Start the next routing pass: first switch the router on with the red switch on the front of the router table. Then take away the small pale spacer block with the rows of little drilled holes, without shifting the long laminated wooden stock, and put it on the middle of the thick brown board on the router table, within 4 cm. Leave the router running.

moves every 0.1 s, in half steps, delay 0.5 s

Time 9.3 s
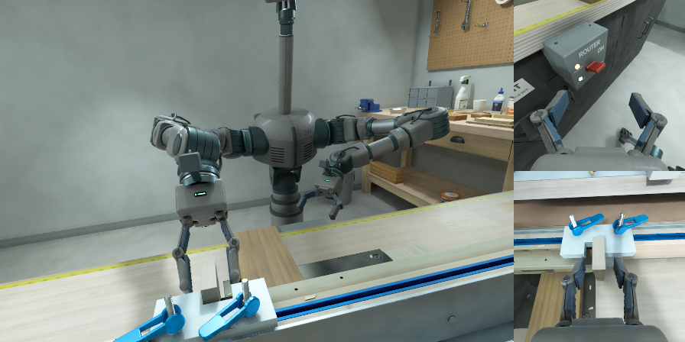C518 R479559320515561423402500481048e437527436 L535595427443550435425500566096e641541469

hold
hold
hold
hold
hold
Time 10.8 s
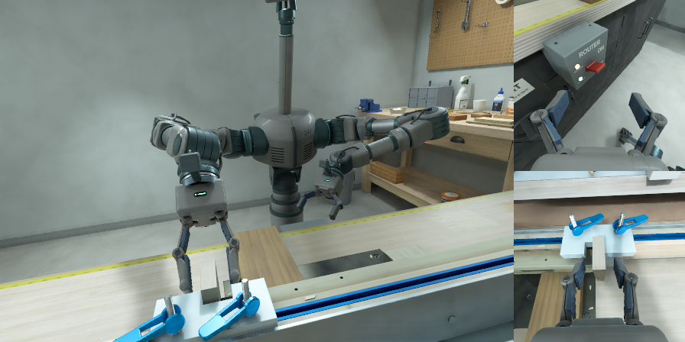C518 R479559320515561423402500481048e437527436 L535595427443550435425500566096e641541469

hold
hold
hold
R500494504500500500486
R500494504500500500460
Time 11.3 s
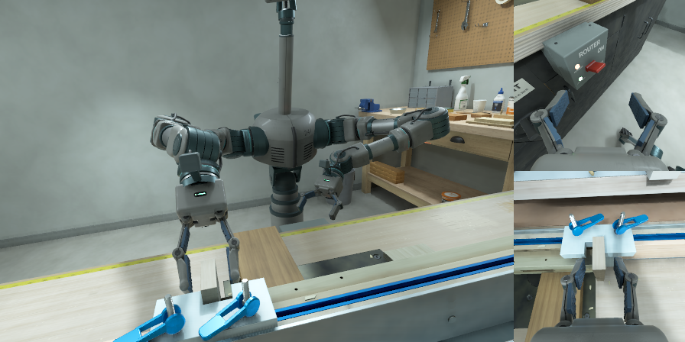C518 R479559320515561423402500481048e437527436 L535595427443550435425500566096e641541469

R503494504500502500460
R503496504500502500467
R501496503500500500500
R499494506
R497484521
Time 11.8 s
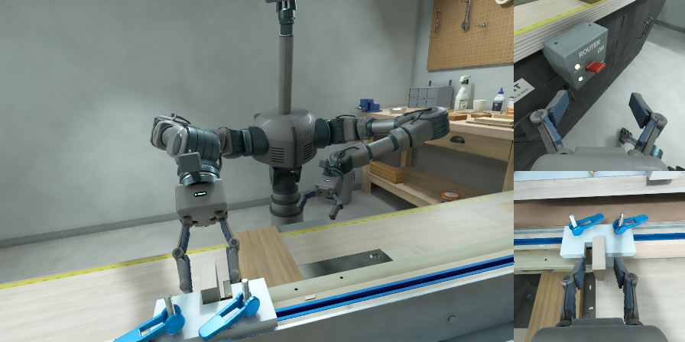C518 R479559320515562423402500481046e436527436 L535595427443550435425500566096e641541469

R494470535
R493462546
R495460551
R504464555
R519472561
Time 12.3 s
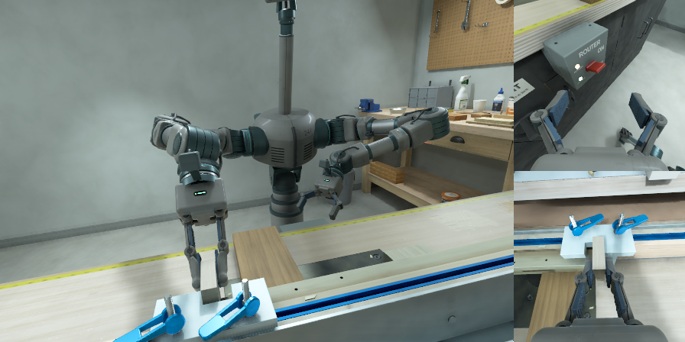C518 R479559321515562423402500481017e436526436 L535595426443550435425500566096e641541469

R539484566
R558494569
R565500568e508478506
R563500562
R549500551
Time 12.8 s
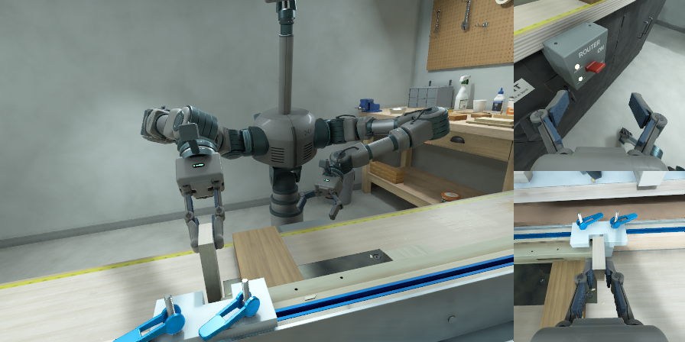C518 R478550332515561422402500481017e427521443 L535595427443550435425500566096e641541469

R534500535
R520498519
hold
hold
hold
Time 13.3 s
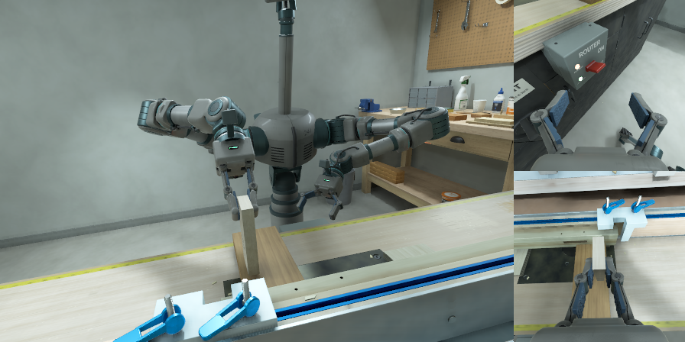C518 R492549350515561422402500482017e425516447 L535595427443550435425500566096e641541469

hold
hold
hold
hold
hold
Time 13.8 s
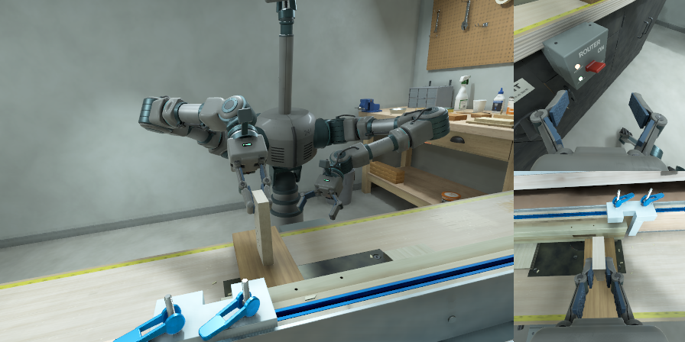C518 R496549354515562423402500481017e426514447 L535595427443550435425500566096e641541469

hold
hold
hold
hold
hold
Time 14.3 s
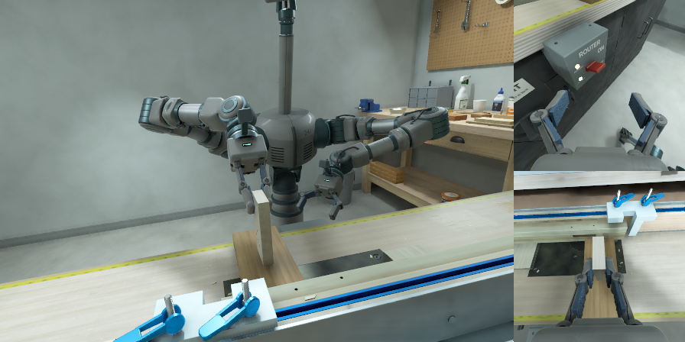C518 R496549354515562423402500481017e426515447 L535595427443550435425500566096e641541469

hold
hold
hold
hold
hold
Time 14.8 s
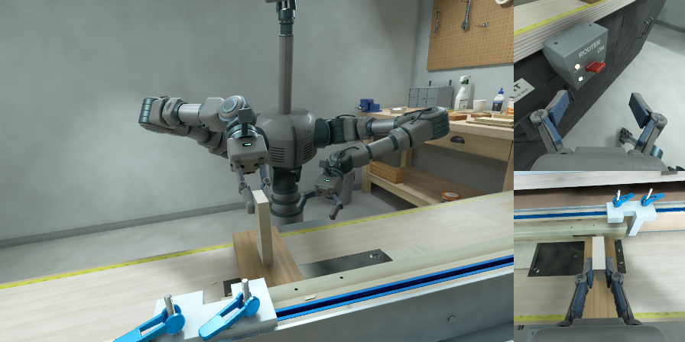C518 R496549354515562423402500481017e426515447 L535595427443550435425500566096e641541469

hold
hold
hold
hold
hold
